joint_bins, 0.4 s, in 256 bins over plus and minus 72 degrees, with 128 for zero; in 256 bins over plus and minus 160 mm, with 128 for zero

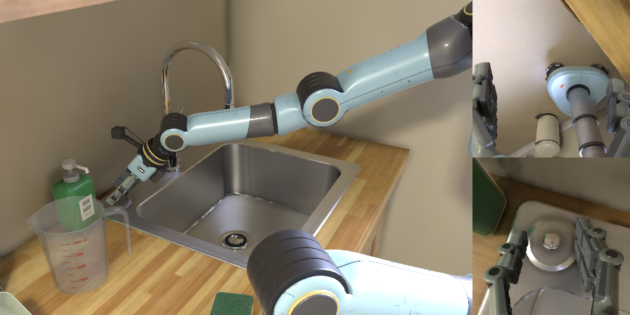R joints 60 15 23 -3 -40 -164, 764 -477 201, 62 -28 -73, -42 -91 -1, 51. L joints 53 0 63 0 -115 0, 615 241 280, 0 0 -100, 0 -100 0, 104. Torso joints 525. Camera 738 512 772, -23 -86 -45, -96 27 -1

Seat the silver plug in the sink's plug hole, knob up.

129 128 127 128 128 128 0 128 128 127 128 128 128 255 128
